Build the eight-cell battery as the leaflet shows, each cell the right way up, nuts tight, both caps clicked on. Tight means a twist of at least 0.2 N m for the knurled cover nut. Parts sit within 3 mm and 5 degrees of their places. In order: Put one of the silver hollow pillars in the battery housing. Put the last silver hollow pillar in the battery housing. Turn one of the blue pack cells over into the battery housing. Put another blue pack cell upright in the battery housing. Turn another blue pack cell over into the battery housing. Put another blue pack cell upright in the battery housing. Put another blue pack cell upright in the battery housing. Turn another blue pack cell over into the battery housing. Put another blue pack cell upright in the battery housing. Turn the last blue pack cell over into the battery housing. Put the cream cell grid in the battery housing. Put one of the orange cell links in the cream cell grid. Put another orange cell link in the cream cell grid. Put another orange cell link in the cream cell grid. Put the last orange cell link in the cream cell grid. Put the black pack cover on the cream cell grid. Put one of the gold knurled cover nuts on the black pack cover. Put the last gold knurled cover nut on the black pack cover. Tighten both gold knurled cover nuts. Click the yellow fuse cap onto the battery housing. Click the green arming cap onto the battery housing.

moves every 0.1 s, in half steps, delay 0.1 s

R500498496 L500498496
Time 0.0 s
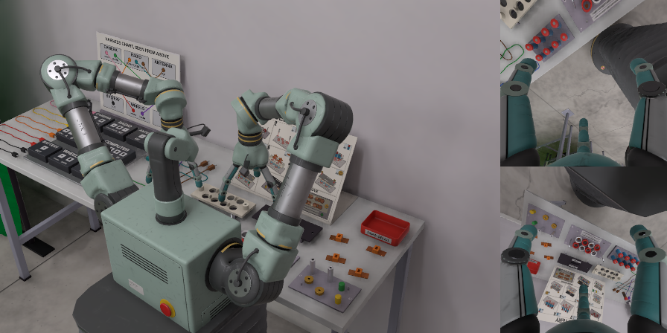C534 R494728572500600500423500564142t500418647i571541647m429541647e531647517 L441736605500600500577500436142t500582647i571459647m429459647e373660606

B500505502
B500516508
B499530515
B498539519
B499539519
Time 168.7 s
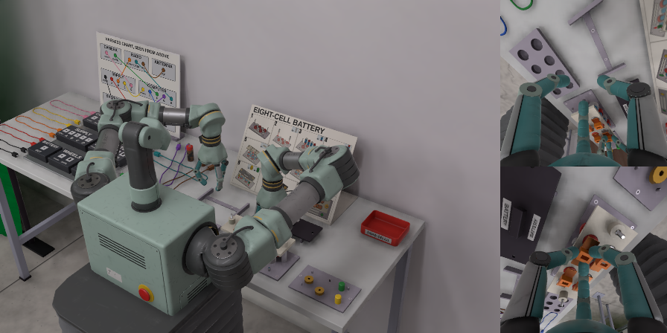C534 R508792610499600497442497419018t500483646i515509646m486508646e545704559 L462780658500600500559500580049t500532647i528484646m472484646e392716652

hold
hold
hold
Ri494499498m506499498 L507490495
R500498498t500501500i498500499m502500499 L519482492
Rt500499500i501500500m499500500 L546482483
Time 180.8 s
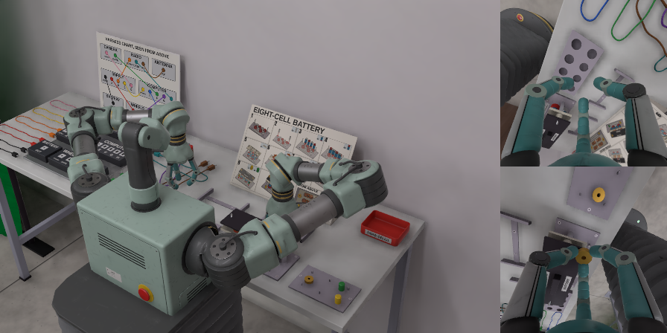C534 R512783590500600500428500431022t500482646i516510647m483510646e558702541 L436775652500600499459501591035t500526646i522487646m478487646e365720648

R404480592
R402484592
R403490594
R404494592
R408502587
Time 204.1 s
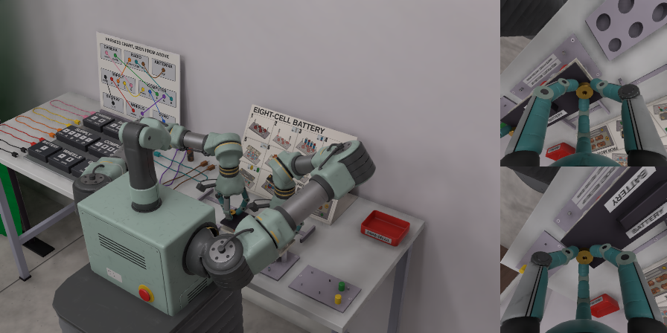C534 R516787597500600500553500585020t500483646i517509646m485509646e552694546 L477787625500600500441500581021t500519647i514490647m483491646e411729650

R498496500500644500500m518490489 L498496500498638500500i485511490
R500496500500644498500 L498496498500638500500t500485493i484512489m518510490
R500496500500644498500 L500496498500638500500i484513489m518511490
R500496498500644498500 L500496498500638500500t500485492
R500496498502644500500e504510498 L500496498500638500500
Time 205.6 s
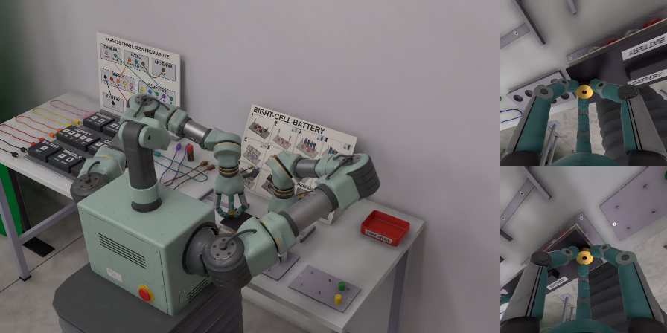C534 R516787598500600500466500406019t500483646i517509646m485508646e555702545 L476788626500600500581500442019t500519646i514491646m485491646e412710649

R501496494500644500500 L499496494500638500500
R501496494500644500500 L499496494500638500500
R501496494500644500500 L499496494500638502500
R499496494500644500500 L499496494500640502500i484515488
R499494494500644500500m519491490 L497496494500640502500
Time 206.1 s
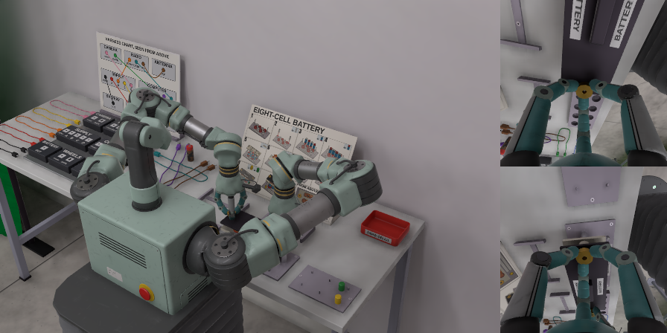C534 R516787598500600500401500489019t500483646i517509646m485508646e557707544 L477788626500600500488500401020t500519646i514491646m484491647e414704648

R499494494500642500500 L497496494500638500500
R498494496500642500500e504526500 L497494494500638500500
R496496496500636500500 L496494496500630500500m516513490
R496496496500600500500 L496496496500596502500
hold
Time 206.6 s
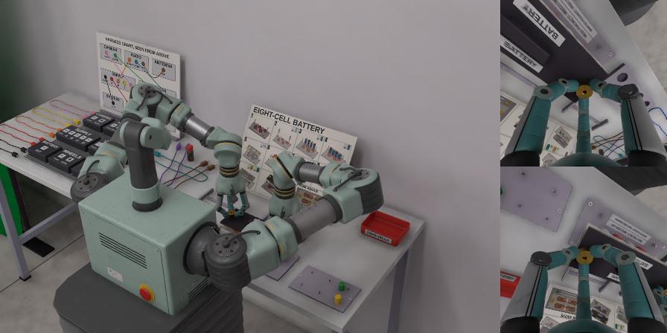C534 R516787597500600500433500574019t500483646i517509646m485509646e559712543 L477788626500600500414500449020t500519646i514491646m484491647e415700647

hold
R496494498500506500500
Li485515489m516512490
hold
hold
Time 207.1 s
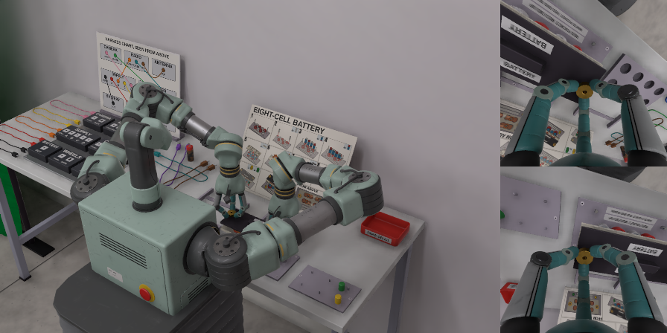C534 R516787597500600500441500580020t500483646i517509646m485509646e559712543 L477788626500600500410500457020t500519646i514491646m484492647e416700646

R496494498500492500500t500507497i490494495m510495495 L494494497500494500500t500492497i492508495m508506496
R496494498500480500500t500500499i499500500m501500500 L494494497500482500500t500499500i499500500m501500500
R496496498500442500500t500498500i501501500m499501500 L494494497500446500500t500502500i501499500m499499500
R496496498500404500500t500498500i502501500m498502500 L494496495500406500500t500503500i502499500m498499500
R498496498500374500500t500497500i503501500m498502500 L496498498500378500500t500504499i503499499m496500499
R498498498500362500500t500497500i504501500m498502499e489472509 L496498498500364500500t500503500
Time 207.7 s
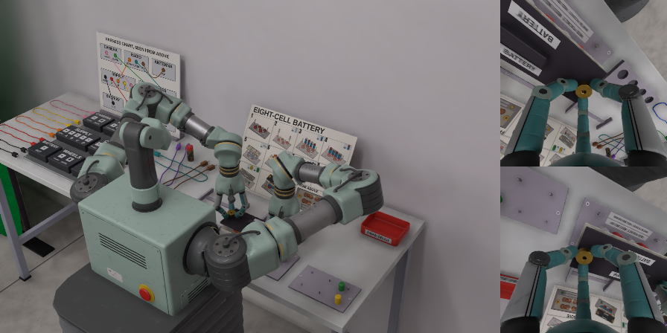C534 R516787597500600500422500563025t500481646i518511646m481510647e558711543 L477787626500600500422500437025t500521647i516490647m482488647e415701647

R500498498500356500500i502500500 L500498500500362498500t500501500i501499499
R500498500500356500500t500498500 L498498500500360498500
R500496500500356500500t500498500i499500500 L498498500500362498500
R498498498500356500500i500501500 L498498498500362500500i502499500m499499500
R498498498500354500500 L498498498500362500500
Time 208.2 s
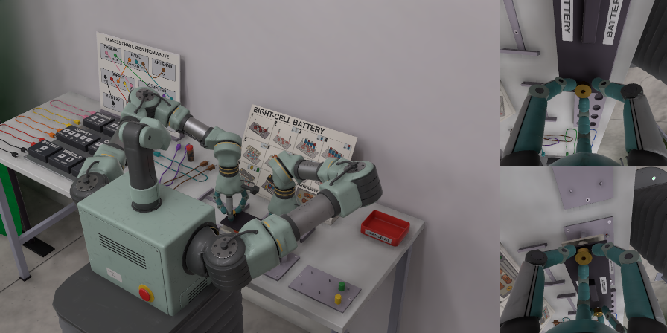C534 R516787597500600500408500460031t500477646i520511646m480512646e557705544 L476787626500600500517500401029t500523646i518489646m479489646e413706648

R498498498500354500500 L498498498500360500500m500499500
R498496498500354500500 L500498498500360500500
R498496498500356500500 L498498498502360500500t500501500
R498498498500356500500e489480507 L498498498502360500500
R498498498500356500500 L498498498502362500500
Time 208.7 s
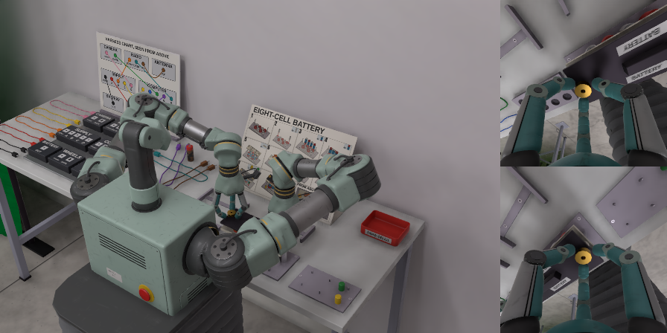C534 R516787597500600500477500403031t500476646i521512647m480512646e555702545 L477787626500600500587500450031t500523646i520488646m479488646e412710649

R500496498502356500500 L498498498500362500500
R500498498500356500500 L500498498500362500500
R500498498500354500500 L500498498500360500500
R498498498500354500500 L500498498500360500500
R498496498500354500500 L498496498502360500500
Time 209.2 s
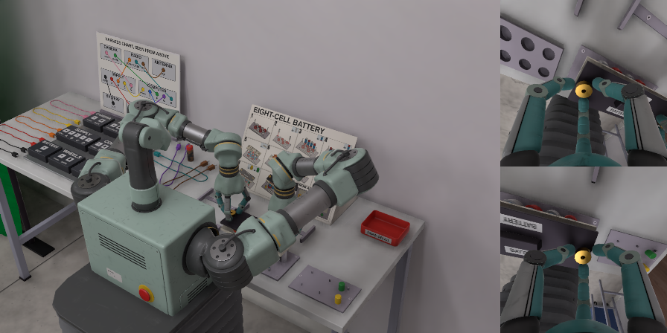C534 R516787597500600500577500437031t500476646i521512647m480512646e553697546 L477787626500600500585500553032t500524646i520488646m479488646e411718650

R498498498500356500500 L498496498502362500500
R498498498500356500500 L498498498502362500500
R498498498500356500500 L498498498500362500500
R498496498500356500500 L498498498500360500500
R500496498500354500500e491488505 L500498498500360500500
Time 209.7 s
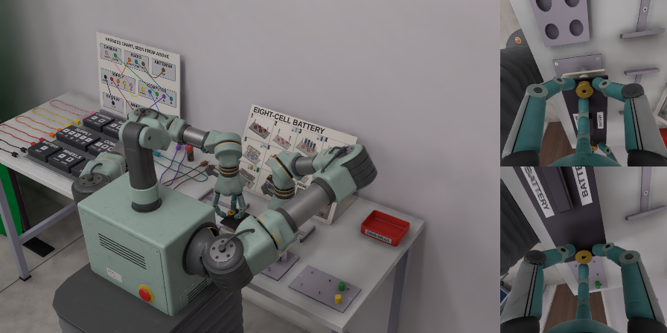C534 R516787597500600500597500523031t500476646i521512647m480512646e553696546 L476787625500600500513500599032t500524646i520488646m479488646e411723651

R500498498500354500500 L500498498502360500500
R500498498500354500500 L498498498502362500500
R498498498500356500500 L498498498502362500500
R498498498500364500500 L498498498500368498500
R498498498500400500500 L498498498500404498500
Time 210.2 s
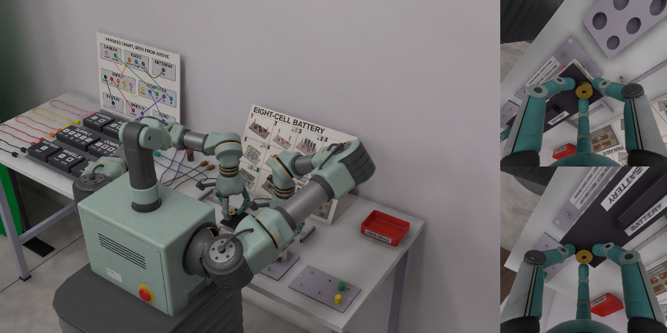C534 R516787597500600500531500595031t500476646i521512647m480512646e551693546 L476787626500600500425500566032t500524646i520488646m479488646e411731650

hold
L498498498500480500500
hold
hold
hold
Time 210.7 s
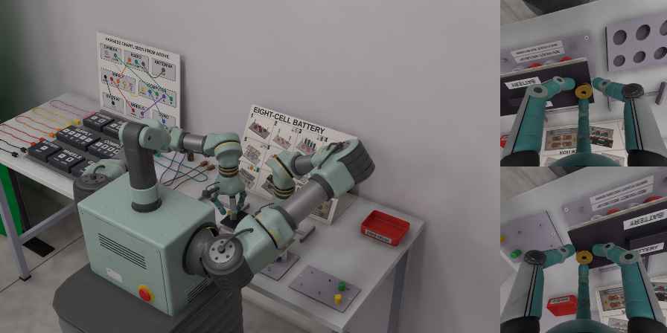C534 R516787597500600500488500599031t500476646i521512647m480512646e551693547 L476787626500600500404500529032t500524646i520488646m479488646e411734650

R498498498500504500500t500505500i496497500m504498500 L500498498500504500500t500495500i497502500m504502500
R498498498500508500500 L500498498500508500500
R498498498500514500500t500505500i496497500m504498500 L500498498500514500500m504502500
R500498498500524500500t500505500i495497500m504498500 L498498498500524500500t500495500i497502500m504502500
R500498498500560500500t500501500i499500500m501499500 L498498498500558500500t500499500i497502500m499500500
R500498498500596500500t500505497i492496496m507495496 L498498498500594500500t500501500m499500500
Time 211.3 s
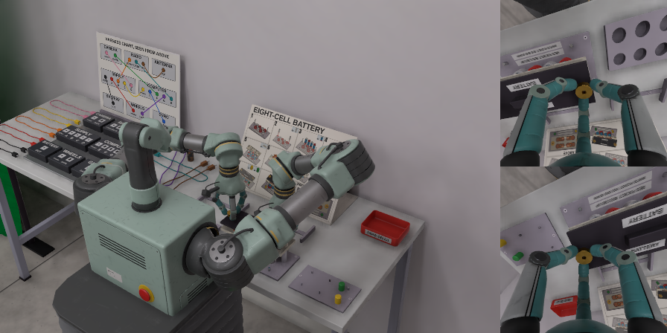C534 R516787597500600500495500600023t500481647i518510647m483510647e551693547 L477787626500600500407500536024t500519647i517490646m482490647e411734650

R498500498500626500500t500511494i485492491m514491492e502508504 L500498498500622500500t500496499i497502499m505503498
R498498498500638500500t500515492i480490488m519488489 L500498498500632500500t500490496i491506495m513507494
R498498498500642500500m517490490 L500496498500636500500t500484493i485509491m519510490
R498496498500644500500 L498496498500638500500t500484492i485509491m517509491
R500496498500644500500 L498496496500638500500t500484492i484510491m517509491
